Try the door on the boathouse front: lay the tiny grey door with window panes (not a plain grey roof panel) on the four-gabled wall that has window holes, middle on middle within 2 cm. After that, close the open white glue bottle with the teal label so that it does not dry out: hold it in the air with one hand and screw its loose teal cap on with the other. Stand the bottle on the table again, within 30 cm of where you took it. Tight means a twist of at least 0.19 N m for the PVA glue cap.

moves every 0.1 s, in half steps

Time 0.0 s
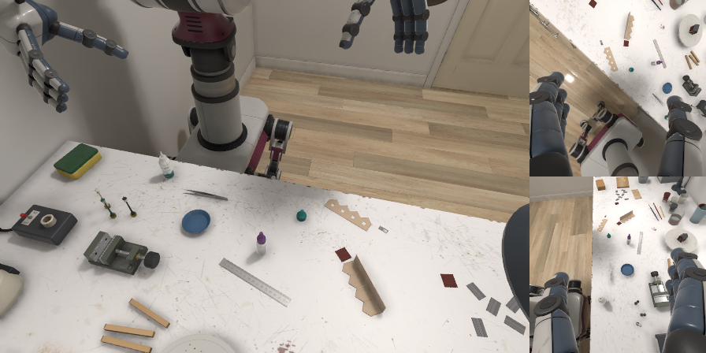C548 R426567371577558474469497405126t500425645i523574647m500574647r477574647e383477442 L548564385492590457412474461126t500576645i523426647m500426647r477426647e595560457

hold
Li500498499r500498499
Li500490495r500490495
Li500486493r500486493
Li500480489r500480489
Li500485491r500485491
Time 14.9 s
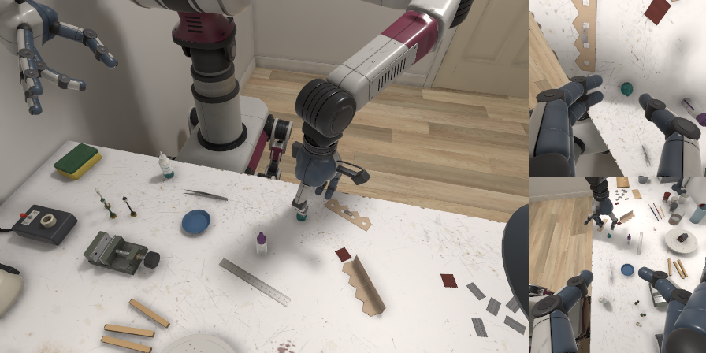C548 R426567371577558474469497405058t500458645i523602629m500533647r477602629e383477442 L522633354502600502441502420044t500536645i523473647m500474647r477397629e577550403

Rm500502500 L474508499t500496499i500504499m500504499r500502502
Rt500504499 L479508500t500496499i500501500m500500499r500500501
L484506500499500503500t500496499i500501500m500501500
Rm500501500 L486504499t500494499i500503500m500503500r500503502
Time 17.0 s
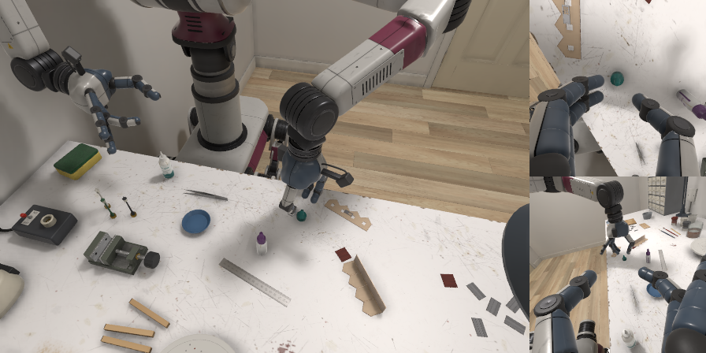C548 R436596382592517465463514408054t500463645i523601630m500535646r477601630e378507414 L516635354500600500442500419036t500528645i523474646m500474647r477398629e574550400

R483600531492544491500e492624447
R475598536492546502500e496620458
R470592540494542510500e501612469
R471582545496536516500e501600478
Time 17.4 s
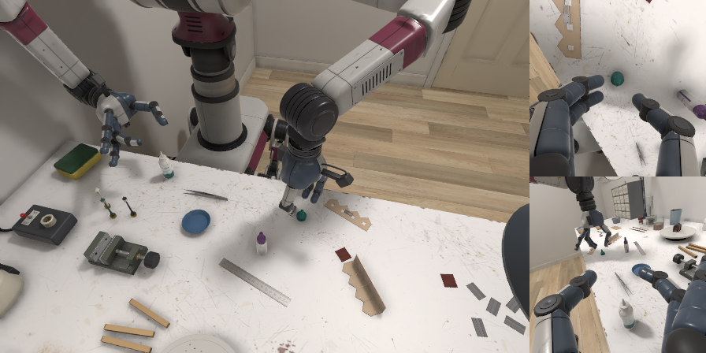C548 R431616389577513438436510424054t500463645i523601630m500535646r477601631e377532405 L516635354500600500442500419036t500528645i523474646m500474647r477397629e574550400

R473568541497528518500e504582486
R478552534498522517500e503562494
R485534522501514513500e503538498
R493516511
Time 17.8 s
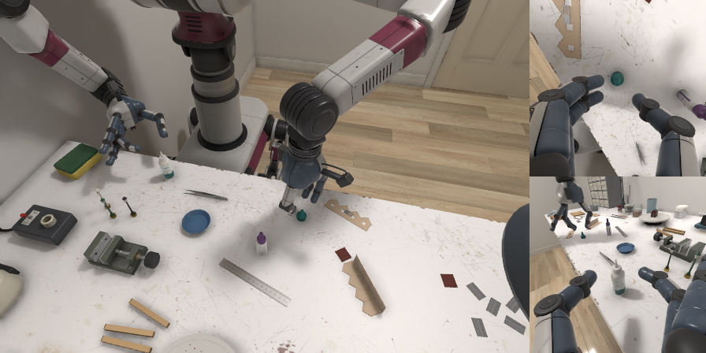C548 R426627396564520426424500435054t500463645i523601630m500535646r477601630e378545403 L516635354500600500442500419036t500528645i523474646m500474647r477397629e574550400

R499506503501502502500
hold
hold
R502502499t500501500m500499500 L500502500m500501500
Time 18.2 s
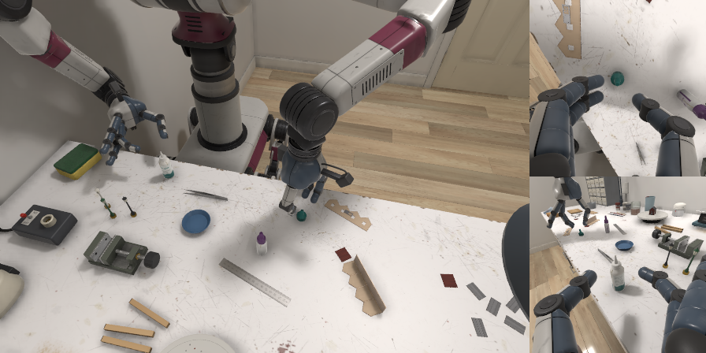C548 R426628396563521425423500436054t500463645i523601630m500535646r477601630e378546403 L516635354500600500442500419036t500528645i523474646m500474647r477397629e574550400

R506512494t500505500m500495500 L502512499t500498500i500501500m500502500r500501501
R514524487 L503522498t500495499i500504499m500505499r500503503
R520538479t500505500m500495500 L503528498t500499500i500501500m500501500r500500501
R524544474i500501499m500496500r500501499 L503530501m500499500
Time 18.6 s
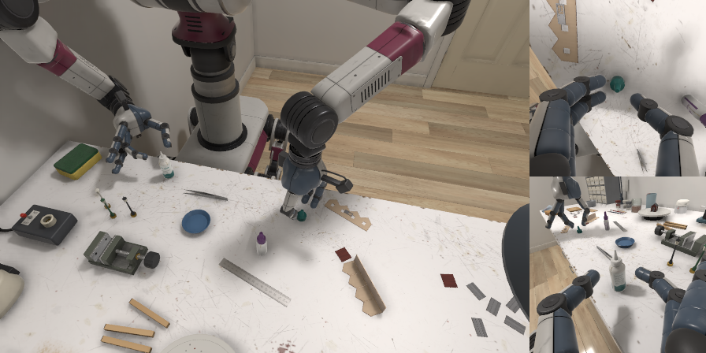C548 R429634393563520425424500436045t500467645i523601630m500530647r477601631e379550402 L516640354500600500442500419031t500526644i523476646m500477646r477398630e574551399

R524538474t500508498i500499501m500488497r500499501 L503528501r500499499
R522528478t500503499i500501499m500495499r500501499 L503524501
R517520481t500500501i500502498m500502500r500502498 L502520499r500498498
R512512484t500498501m500506502 L500516500r500497497
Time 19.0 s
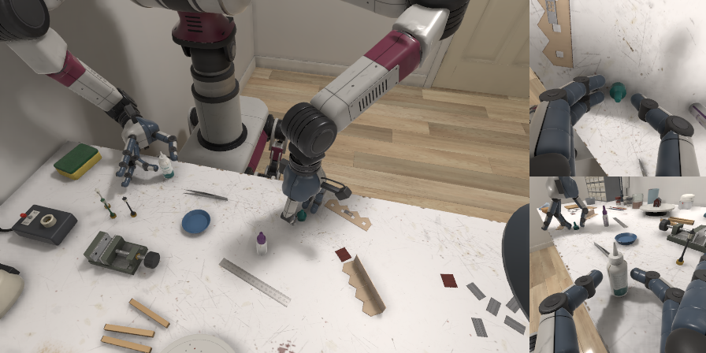C548 R433639388563520425424500436037t500470645i523600631m500526646r477600631e382555402 L517645354500600500442500419033t500526645i523476646m500475646r477400631e573553399

R507506492i500503497r500503497 Li500499500
L500502500
Rm500501500
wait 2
Rt500505500i500502498m500495500r500502498 Lt500496500i500504500m500505500r500498498
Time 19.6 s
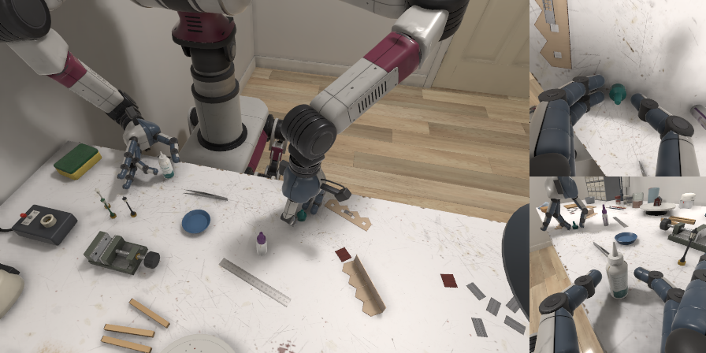C548 R434640388563521425424500436041t500470645i523601631m500529647r477601631e382555402 L517645354500600500442500419033t500526645i523475646m500475646r477399631e573553398

hold
Rt500505500m500495500 Li500504500
Rt500505500m500495500 Lt500496500i500504500m500505500
Rt500505500m500495500 Lt500496500i500504500m500505500
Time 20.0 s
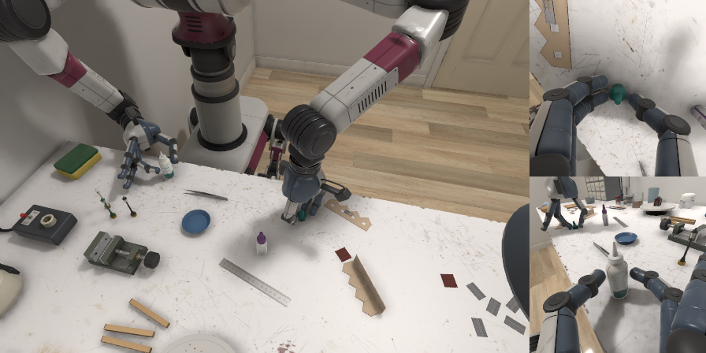C548 R434640388563521425424500436030t500475645i523600632m500523647r477600632e382555402 L517645354500600500442500419023t500522644i523480646m500481646r477400632e573553398

Rt500505500m500495500 Lt500496500i500504500m500505500
Rt500505500m500495500 Lt500496500i500504500m500505500
Rt500502500m500495500 Lt500496500i500504500m500505500
Rt500505498i500502498m500491497r500502498 Lt500501500i500504500m500500499
